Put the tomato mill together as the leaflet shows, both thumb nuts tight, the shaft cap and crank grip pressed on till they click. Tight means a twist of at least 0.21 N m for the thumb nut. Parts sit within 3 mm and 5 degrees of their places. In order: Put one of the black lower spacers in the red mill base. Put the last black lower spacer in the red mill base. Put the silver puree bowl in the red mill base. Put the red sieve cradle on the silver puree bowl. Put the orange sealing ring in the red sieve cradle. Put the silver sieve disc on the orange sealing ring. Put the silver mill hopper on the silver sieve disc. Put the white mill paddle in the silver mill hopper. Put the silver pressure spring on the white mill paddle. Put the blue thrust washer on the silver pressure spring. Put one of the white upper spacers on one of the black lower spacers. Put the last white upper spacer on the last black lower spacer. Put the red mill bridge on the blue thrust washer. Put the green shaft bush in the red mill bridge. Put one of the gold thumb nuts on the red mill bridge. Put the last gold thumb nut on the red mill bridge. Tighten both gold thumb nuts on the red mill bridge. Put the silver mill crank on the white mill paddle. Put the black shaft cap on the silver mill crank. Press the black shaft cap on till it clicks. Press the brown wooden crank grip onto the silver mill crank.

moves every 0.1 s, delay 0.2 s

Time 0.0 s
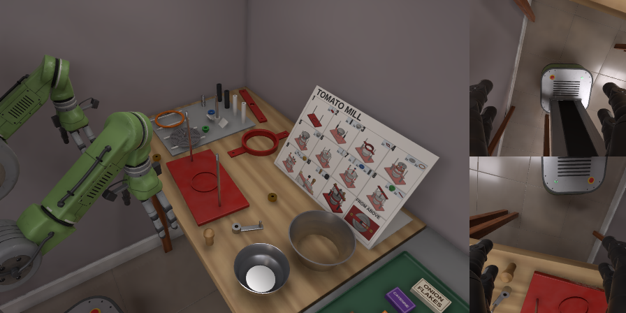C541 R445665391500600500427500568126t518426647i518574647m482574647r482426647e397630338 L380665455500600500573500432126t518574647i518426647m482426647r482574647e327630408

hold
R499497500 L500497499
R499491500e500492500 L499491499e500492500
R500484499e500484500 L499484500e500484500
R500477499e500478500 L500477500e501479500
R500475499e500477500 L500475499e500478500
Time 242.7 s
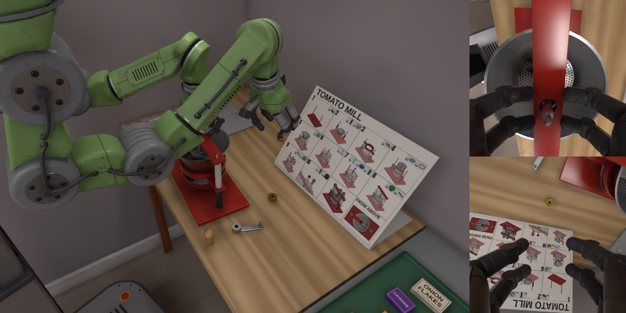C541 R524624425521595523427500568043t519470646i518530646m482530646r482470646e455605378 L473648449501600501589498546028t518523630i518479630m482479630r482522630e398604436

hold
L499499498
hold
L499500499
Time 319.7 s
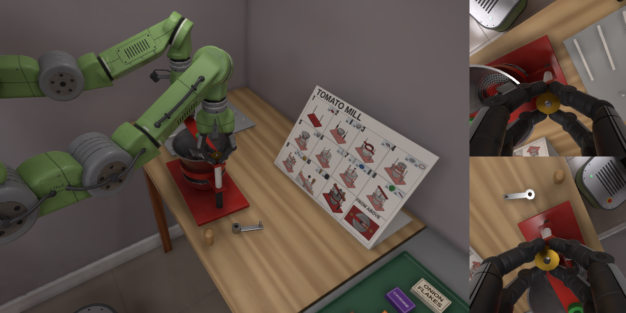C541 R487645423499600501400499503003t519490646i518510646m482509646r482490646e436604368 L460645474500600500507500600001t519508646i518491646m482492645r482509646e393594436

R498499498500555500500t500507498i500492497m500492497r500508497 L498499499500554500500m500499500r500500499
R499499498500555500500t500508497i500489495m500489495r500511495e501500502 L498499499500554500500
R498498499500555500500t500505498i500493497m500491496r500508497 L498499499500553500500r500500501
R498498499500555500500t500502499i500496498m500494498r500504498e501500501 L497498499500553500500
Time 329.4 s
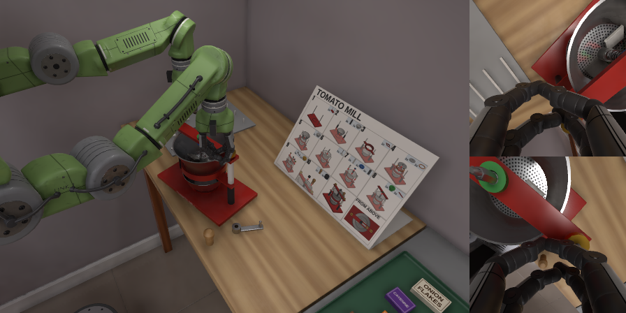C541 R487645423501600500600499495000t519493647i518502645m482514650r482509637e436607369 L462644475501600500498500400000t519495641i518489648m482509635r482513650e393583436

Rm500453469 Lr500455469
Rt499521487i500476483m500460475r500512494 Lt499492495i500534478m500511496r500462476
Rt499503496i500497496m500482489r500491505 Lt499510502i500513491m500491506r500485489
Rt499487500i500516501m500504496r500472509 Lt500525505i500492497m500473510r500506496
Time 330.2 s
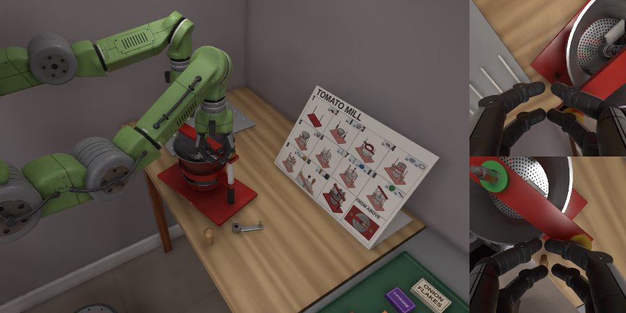C541 R486645423500600500600500495006t518483646i518505642m482515646r482487645e436607369 L460645474500600500497500400014t519516645i518486645m482486645r482507643e392584436

Ri500526505 Lr500525506
Ri500528505 Lr500527505
R504502497500499500500i500530505 L500504495500498501500r500529506
R504502496500485500500i500532505 L500504494500483501500r500530506
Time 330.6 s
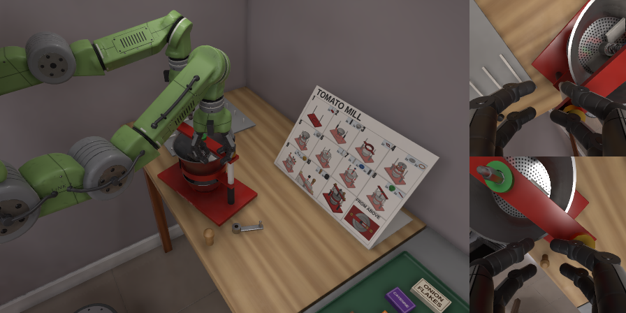C541 R485645423500600500600500495018t519477647i518511643m482523647r482478647e436607369 L460644475500600500497500400029t519523646i518477647m482478646r482511642e393583436

R504502495499466500500i500533505 L500504493500464500500r500532506
R505503495499455500500i500531505 L501505492500454500500r500534506
R505503496499452501500i500527503 L501506491499451500500r500535506
R503502496500451501500i500518501 L500506491499450501500r500535505
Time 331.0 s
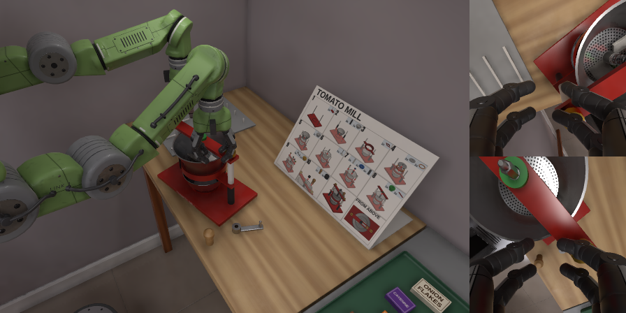C541 R485645424501600500598499519028t519477647i518521645m482523647r482477647e435607369 L460644476500600501521500402029t519523646i518477647m482478646r482514643e393584437

R500502499500450501500i500506500m500508502 L499501498501450500500r500511501
R498502503499450500500i500491500m500512503 L499501501501451500500r500497501
R497502506499450500500i500480499m500515504 L498502504500451500500r500488500
R495502507499450501500i500480499m500521506 L498501503500451500500r500481499
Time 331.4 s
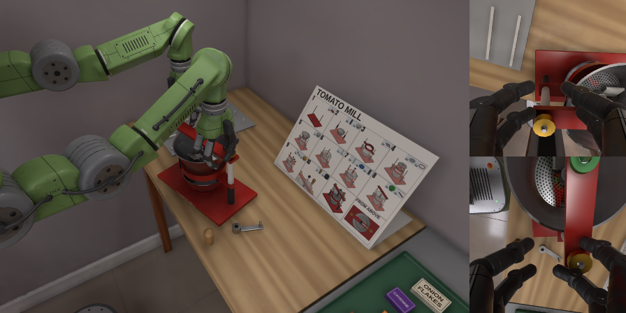C541 R487645421501600501563499578053t519477647i518546648m482512644r482477647e435604367 L461645472500600500579500439029t519523646i518477647m482477646r482546649e393588436

R496503504499449501500m500527508 L498501499500451500500r500483498
R497504502499449501500i500493499m500533509e500490500 L500501495499451500500m500506499r500488498
R499504500499451501500m500537509e500489500 L502500492499452499500
R502491499500466501500m500519503e502484503 L503488489499466499500m500509499
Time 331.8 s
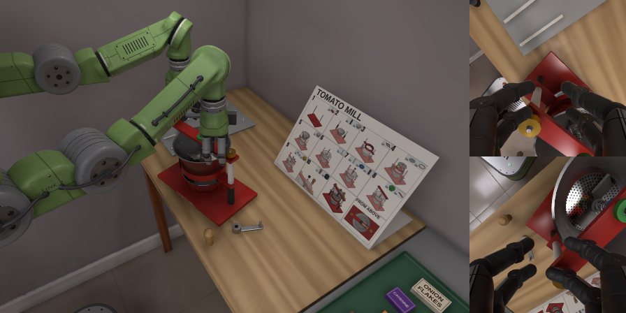C541 R486644423501600501497499600033t519477647i518526648m482505640r482477647e435600367 L459645476500600501600500506029t519523646i518477647m482472647r482529648e393591437

R501475498500485501500m500500499 L503474486499484500500m500512499
R496470506501491500500m500490499 L497468490499489499500
R487476517501487500500m500489499 L486472498499485498500m500503499
R480485529500483500500m500492499 L476488506498482498500m500497500
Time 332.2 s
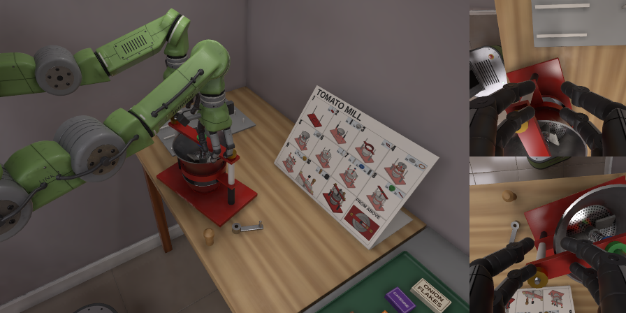C541 R486641425500600500450500587030t519477647i518523647m482535648r482477647e435594368 L459642476500600499587501550029t519523646i518477647m482478647r482523647e392591437

R478489538499481500500m500495499 L473493513497481498500
R478493542499481500500 L472496515496481498500
R480495540500482500500 L474497513497481499500m500498500
R481497536501482500500 L475496509498481499500
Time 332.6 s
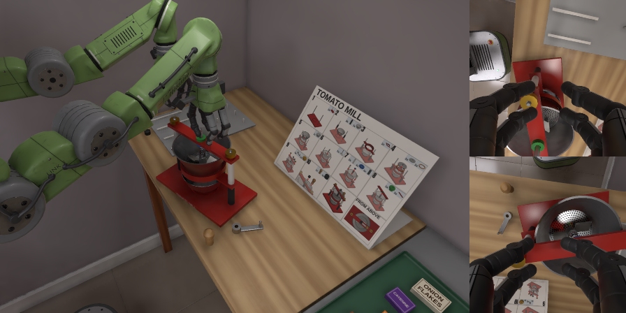C541 R480633434500600500432500573030t519477647i518523647m482524647r482477647e435588375 L452634476504600498573499569029t519523646i518477647m482479646r482523647e387592437

R481498533502481500500 L475494506498482498500
R481500532502481500500 L475494505498482497500e481502501
R480503533501481500500 L474494506499481498500e481500500
R480507535501482500500 L474495508499481498500e482500500
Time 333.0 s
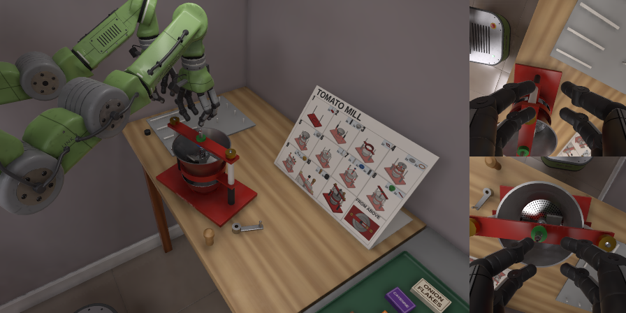C541 R472632452499600499414500552030t519477647i518523647m482523647r482477647e434584386 L441633482508600496551500586029t519523646i518477647m482477646r482523647e379596439

R481509535501482500500 L474496510498482498500e484502500
R484509530501485499500e497500522 L475497510498482497500e483502499
R488507522502488499500 L475496509499482497500e482503498
R492505513502492500500 L475495507500482498500e483503497
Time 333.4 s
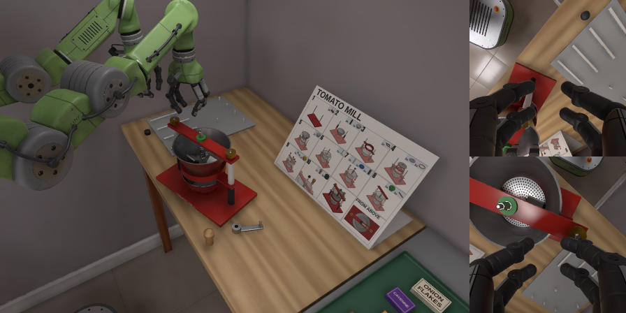C541 R464634466499600499404499526030t519477647i518523647m482523647r482477647e432580397 L430631485513599497525500597029t519523646i518477647m482477646r482523647e370597438

R497502505501496500500 L475494506500482498500e484504497
R499500500 L475495506500481497500e484504497
L476495507500481497500e485505498
R499500498501500500500 L476496507500482498500e487505497
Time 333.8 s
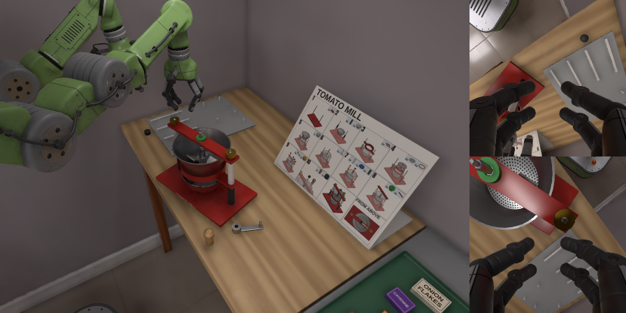C541 R460637474500600499401500514030t519477647i518523647m482523647r482477647e431579402 L420629490518598500498500600029t519523646i518477647m482477646r482523647e362599436

L475496508501482498500
L475496508501482498500
L476496508502482498500
R500499498 L476495507502482498500
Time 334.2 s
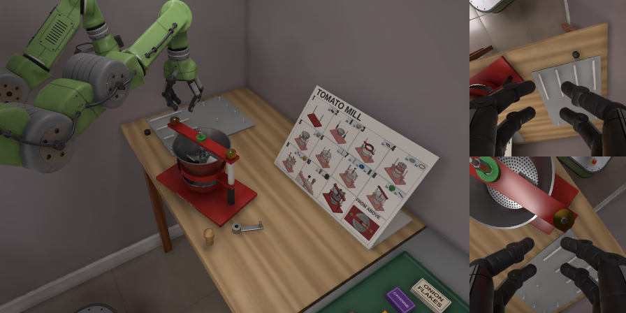C541 R460637474500600500401500513030t519477647i518523647m482523647r482477647e431580402 L409627493522597507471500596029t519523646i518477647m482477646r482523647e355602433

L475495507501481497500
L476495507501482497500
R500499498 L477496507502482498500
L480497506502485499500
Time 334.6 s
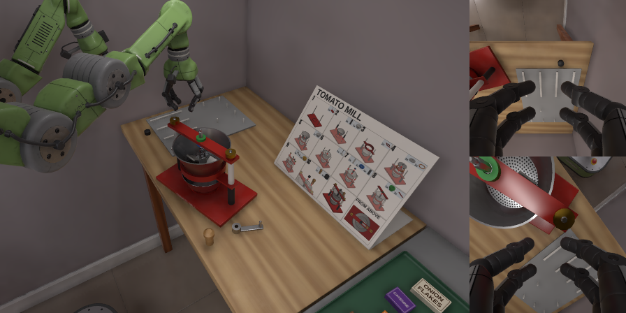C541 R460637474500600500401500514030t519477647i518523647m482523647r482477647e431580402 L399625497523596515446500584029t519523646i518477647m482477646r482523647e350605431

L485497504501488499500
L491498501500493499500
hold
hold
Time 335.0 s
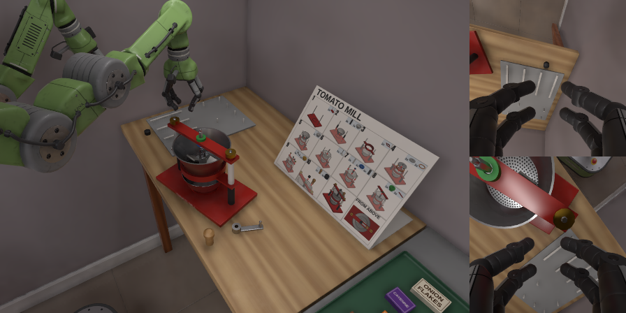C541 R460637474500600500401500514030t519477647i518523647m482523647r482477647e431580402 L390624501522595522428500570029t519523646i518477647m482477646r482523647e347608430

L500499499
hold
hold
R501497497 L500499498
hold
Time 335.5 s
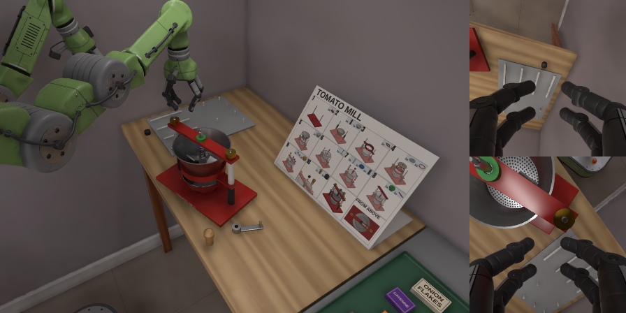C541 R460637474500600500401500514030t519477647i518523647m482523647r482477647e431580402 L390624501522595522427501568029t519523646i518477647m482477646r482523647e347608430

hold
hold
R492499488
R485499479
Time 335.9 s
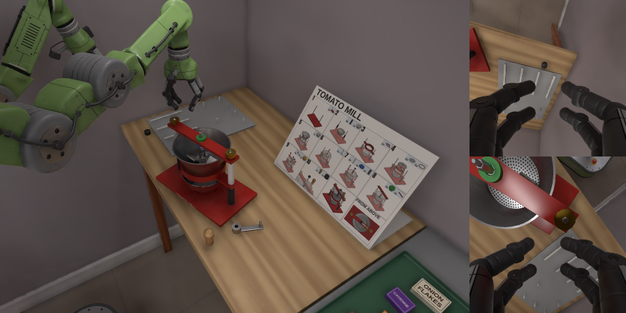C541 R460636474500600500401500514030t519477647i518523647m482523647r482477647e431579402 L390624501522595522427501568029t519523646i518477647m482477646r482523647e347608430

R481502475
R483504477
R489511485
R496516493
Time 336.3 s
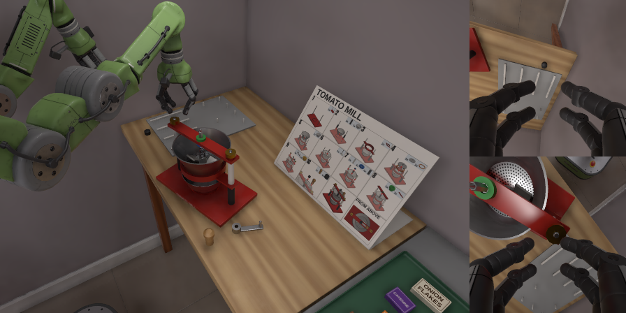C541 R455637468500600501401500514030t519477647i518523647m482523647r482477647e428585395 L390624501522595522427501568029t519523646i518477647m482477646r482523647e347608430

R500517498
R500515499
R500508499
hold
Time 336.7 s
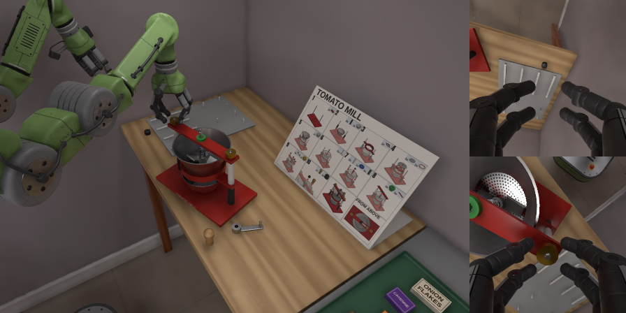C541 R453643464500600500401500514030t519477647i518523647m482523647r482477647e426590392 L390624501522595522427501568029t519523646i518477647m482477646r482523647e347608430

hold
hold
hold
Rt500506500i500494500m500494500r500505500
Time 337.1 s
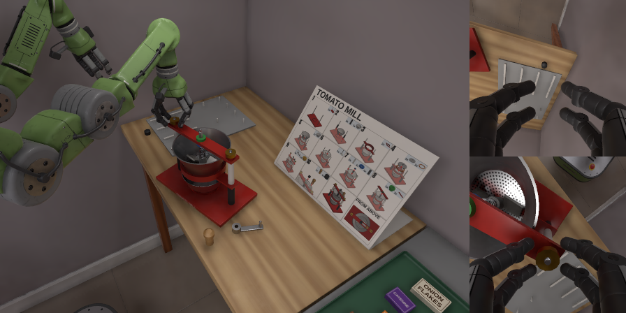C541 R453645464500600500401500514030t519477647i518523647m482523647r482477647e426591392 L390624501522595522427501568029t519523646i518477647m482477646r482523647e347608430

hold
Rt500506500i500494500m500494500r500505500
Rt500506500i500494500m500494500r500505500
Rt500506500i500494500m500494500r500505500
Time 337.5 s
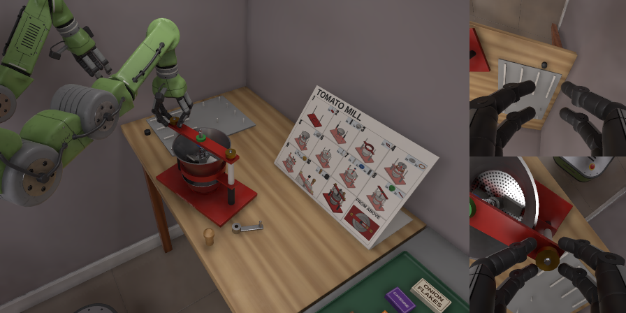C541 R453645464500600500401500514022t519481647i518519647m482519647r482481647e426591392 L390624501522595522427501568029t519523646i518477647m482477646r482523647e347608430

Rt500506500i500494500m500494500r500505500
Rt500506500i500494500m500494500r500505500
Rt500506500i500494500m500499500r500505500
Rt500506499i500494499m500499499r500501499
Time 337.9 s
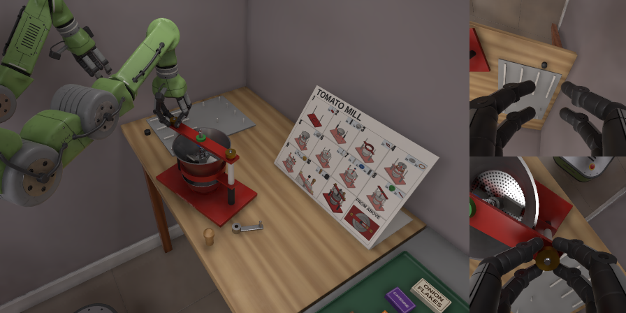C541 R453645464500600500401500514008t519488647i518513647m482513647r482486647e426591392 L390624501522595522427501568029t519523646i518477647m482477646r482523647e347608430

R500500498t500505498i500493497m500490496r500508497
Rt499512493i500482490m500478490r500520490
Rt499518489i500473483m500469483r500529484
Rt500518489i500472482m500469482r500529483
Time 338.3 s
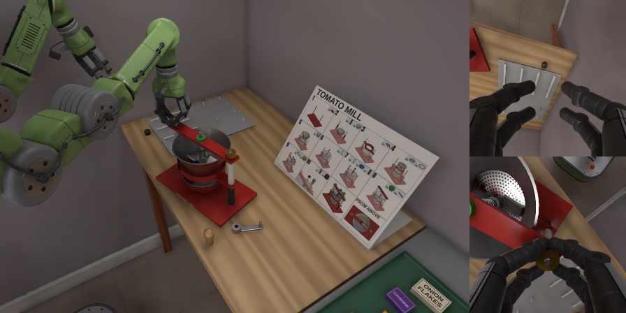C541 R453645464500600500401500514000t519494647i518508647m482512647r482488647e426591392 L390624501522595522427501568029t519523646i518477647m482477646r482523647e347608430

Rt500520488i500470481m500470481r500530482
R500498497500510499500t499515491i500475485m500474485r500526485
R500498497500529499500t498518489i500471481m500474483r500528482
R500497497501543500500t498520487i500468477m500471480r500531479
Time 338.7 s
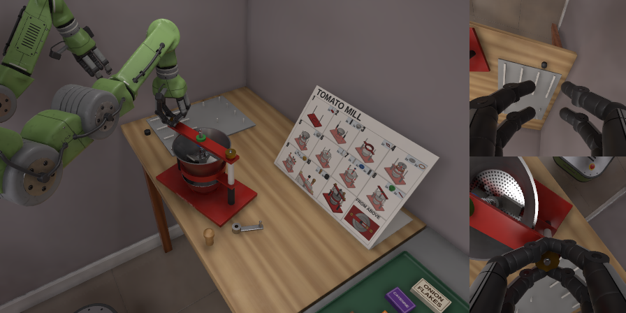C541 R452645465500600500401500514000t520498644i518504645m482503644r482494645e426591392 L390624501522595522427501568029t519523646i518477647m482477646r482523647e347608430

R500497497501547500500t498520487i500466476m500470479r500533478
R500498497500548500500t498520487m500471479e501503502
R499497497500548500500i500465475m500471479
R499497497501538500500t498520487
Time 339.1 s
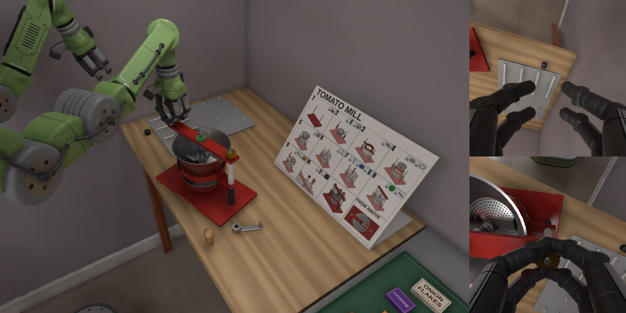C541 R453645465500600500421500562000t520500643i518505645m482500643r482495644e426594392 L390624501522595522427501568029t519523646i518477647m482477646r482523647e347608430

R499498497501519500500i500464474
Rr500532477
Ri500463474
hold
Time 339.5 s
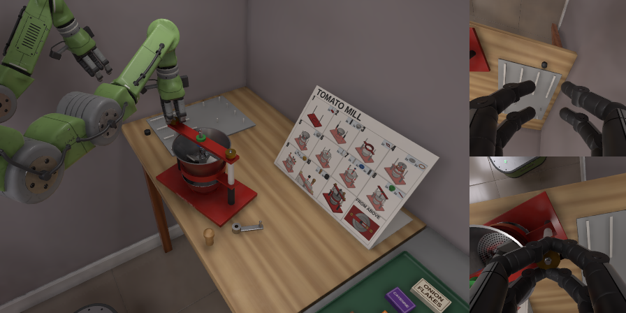C541 R453645464500600500462500592000t520501643i518506646m482501643r482496645e426596393 L390624501522595522427501568029t519523646i518477647m482477646r482523647e347608430

R499498497500512500500
R499498497500533500500
R499498497500548500500
R499498497500553500500m500470478
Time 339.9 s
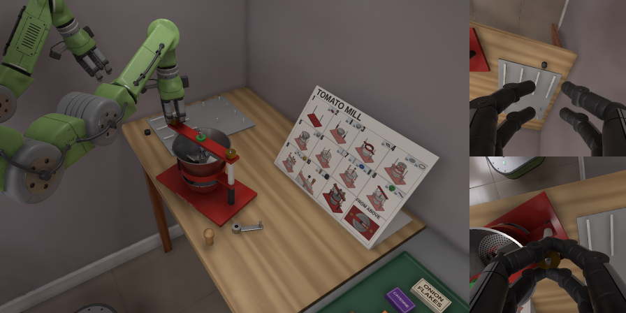C541 R453645464500600500468500595000t521502643i518507647m482501643r482496644e426596393 L390624501522595522427501568029t519523646i518477647m482477646r482523647e347608430

R499498498500542499500
R499498498500522499500i500462473
Rr500532477
hold
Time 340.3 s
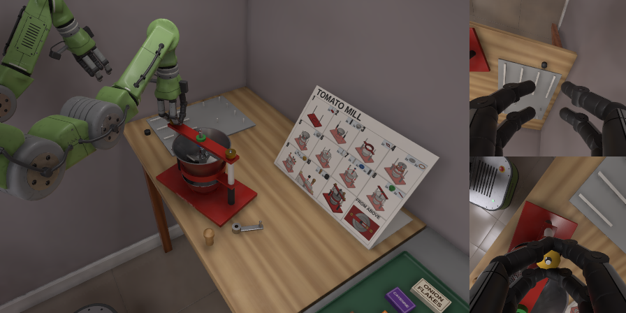C541 R453645464500600499533500594000t521502643i518507647m482501644r482496644e426599393 L390624501522595522427501568029t519523646i518477647m482477646r482523647e347608430

Ri500461472
R499499498500509500500m500469477
R499499498500526500500
R499499498500538500500
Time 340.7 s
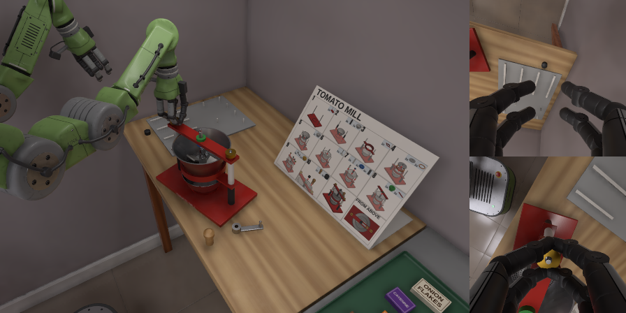C541 R453645464500600500539500592000t521502643i518508647m482502644r482496644e426599393 L390624501522595522427501568029t519523646i518477647m482477646r482523647e347608430

R500499498500541500500m500467476
R500499499500532499500
R500499499500517499500r500529479
hold
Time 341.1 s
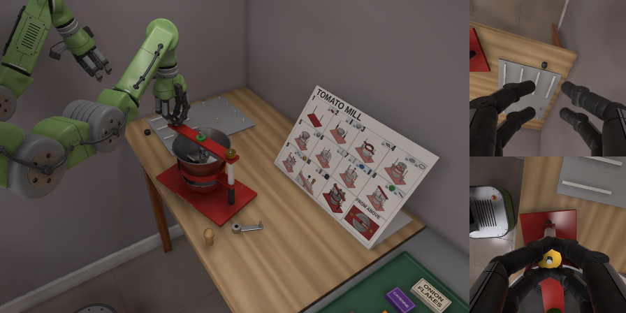C541 R452645464499600500576501565000t521501643i518508648m482505645r482498644e426601394 L390624501522595522427501568029t519523646i518477647m482477646r482523647e347608430

Rr500529479
hold
Rt498516490i500464475m500469479r500525482
Rt498502497i500482488m500486491r500509493
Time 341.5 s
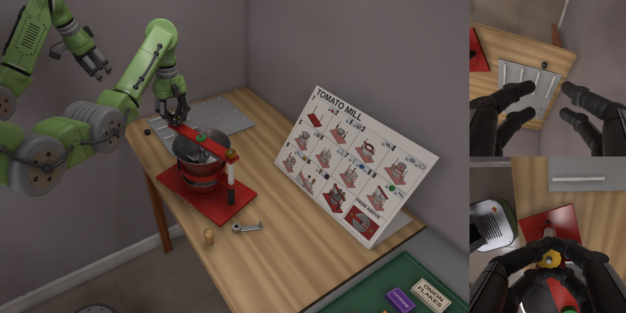C541 R452645464500600500584500554000t521501643i518508648m482505646r482499643e426602394 L390624501522595522427501568029t519523646i518477647m482477646r482523647e347608430

Rt498485502i500504497m500508499r500488501
Rt498479504i500513499m500517502r500481503
Ri500515500m500520503r500478504
Rt498490502i500516501m500518502r500481503
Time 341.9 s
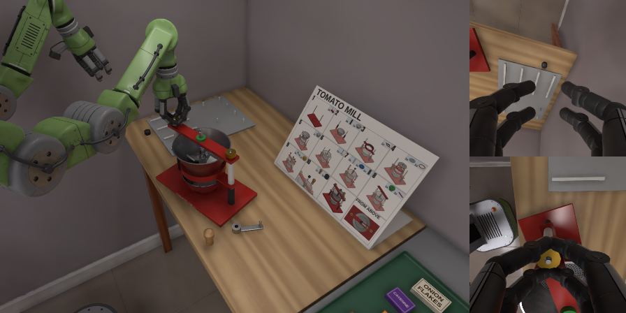C541 R453645464500600500584500554000t521497642i518507646m482505644r482497643e426602394 L390624501522595522427501568029t519523646i518477647m482477646r482523647e347608430

Ri500506500m500505500r500494501
Rt499499500i500501500m500499500r500501500
Ri500498500
hold
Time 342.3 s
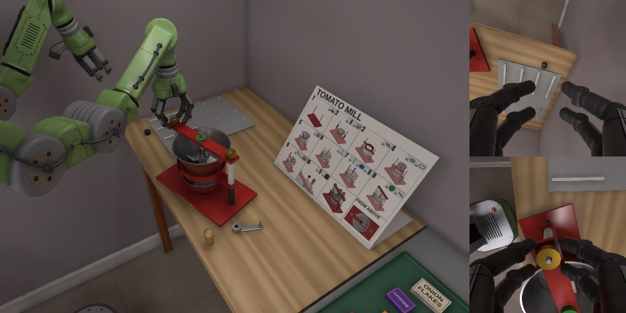C541 R452645464500600500585500553028t518479647i518523646m482524646r482475647e426601394 L389624501522595522427501568029t519523646i518477647m482477646r482523647e347608430

R500499498m500499500
Rr500501500
hold
R500499498500488500500
R500499498500466500500e500492499
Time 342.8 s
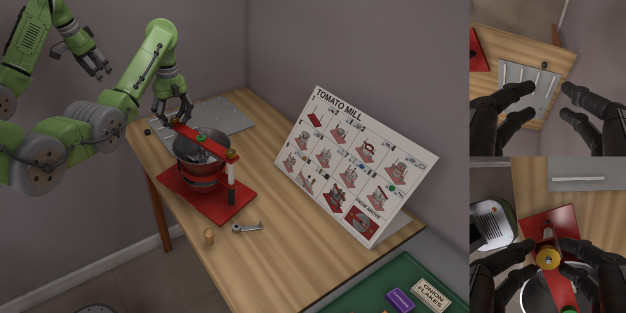C541 R453645464500600500585500553027t518479647i518521646m482522647r482478646e426601394 L390624501522595522427501568029t519523646i518477647m482477646r482523647e347608430

R500499498500450500500
R500499498500445500500
R500500498500444500500
R500499499500444500500
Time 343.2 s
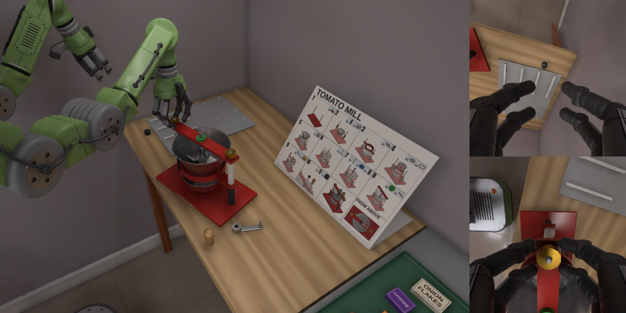C541 R453645464500600500555500584027t518479647i518521646m482521647r482479646e426599393 L390624501522595522427501568029t519523646i518477647m482477646r482523647e347608430

R500499499500444500500
R500499498500445500500e500489499
R500499498500445500500
R500499498500444500500
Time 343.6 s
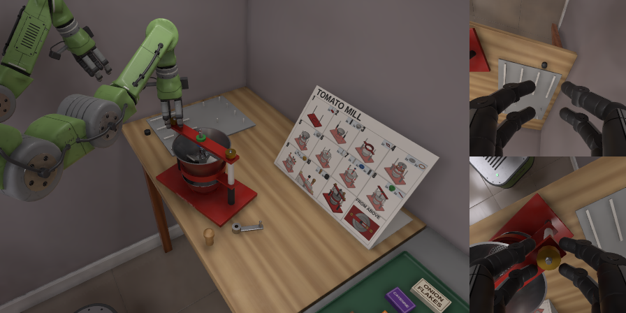C541 R453645464500600500476500597027t518479647i518521646m482521647r482479646e426597393 L390624501522595522427501568029t519523646i518477647m482477646r482523647e347608430

R499499498500444500500
R500499498500444500500
R500499499500444500500
R500499499500445500500e501487501
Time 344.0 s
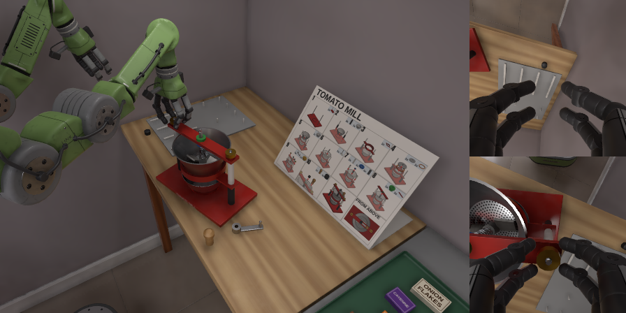C541 R453645464500600500413500549027t518479647i518521646m482521647r482479646e426593392 L390624501522595522427501568029t519523646i518477647m482477646r482523647e347608430

R500499499500457500500
R500499498500478500500
hold
hold
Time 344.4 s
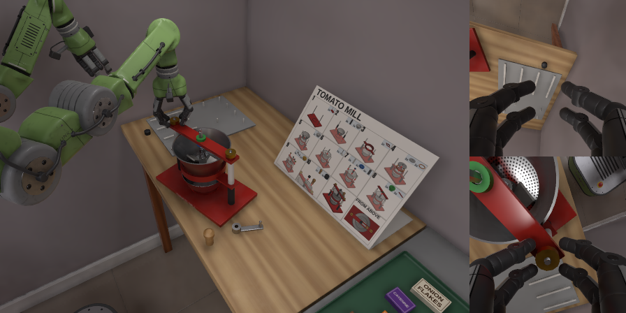C541 R453645464500600500403500475027t518479647i518521646m482521647r482479646e426588392 L390624501522595522427501568029t519523646i518477647m482477646r482523647e347608430

Rt500503500i500498500m500497500r500502500
Rt500505500i500496500m500495500r500505500
Rm500495500
Rt500505500i500496500m500495500r500505500
